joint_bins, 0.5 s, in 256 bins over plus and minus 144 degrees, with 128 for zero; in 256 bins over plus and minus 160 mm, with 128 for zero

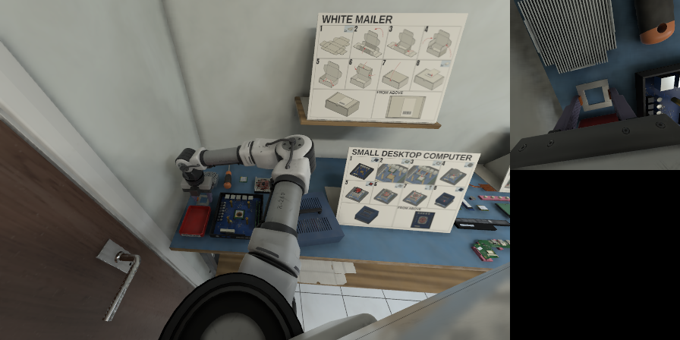R joints 42 97 -106 104 -87 73 81, 727 70 13, 0 -1 -100, -34 -94 1, 53. Torso joints 677. Base. Head -16 45. Camera 247 -23 621, 68 -20 -71, -28 -96 0

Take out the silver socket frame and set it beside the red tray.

128 128 128 128 128 128 128 149 128 128 128 128 128 128
